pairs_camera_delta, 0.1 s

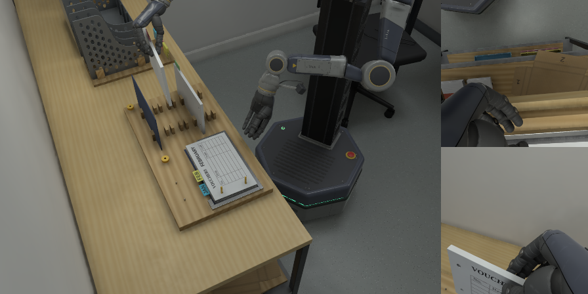R -194 -278 1227, 19 93 33, -91 29 -30, 4, tips 15 36 124, 20 55 125, 4 54 125, -12 53 121, -27 51 109. L 106 -44 1367, -49 85 -18, -19 -30 -93, 19, tips 15 -30 125, 21 -64 125, 4 -64 125, -13 -64 122, -27 -66 110. Base. Camera 1843, -3 -66 -75

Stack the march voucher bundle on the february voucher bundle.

R: position x=+12 y=+14 z=-9 rotation rx=-1.8 ry=+5.4 rz=-5.3 grip=-4 thumb thumb_x=-1 thumb_y=+21 thumb_z=-8 index index_x=+0 index_y=-12 index_z=-5 middle middle_x=+0 middle_y=-5 middle_z=-3 ring ring_x=+0 ring_y=-1 ring_z=+0 little little_x=+0 little_y=-1 little_z=+0 | L: position x=+4 y=-15 z=-10 rotation rx=-5.4 ry=-0.6 rz=+4.8 grip=+12 thumb thumb_x=+0 thumb_y=+6 thumb_z=-1 index index_x=+0 index_y=-6 index_z=+0 middle middle_x=+0 middle_y=-6 middle_z=+0 ring ring_x=+0 ring_y=-6 ring_z=+0 little little_x=+0 little_y=-6 little_z=+0 | base forward=+0 left=+0 turn_left=+0.0
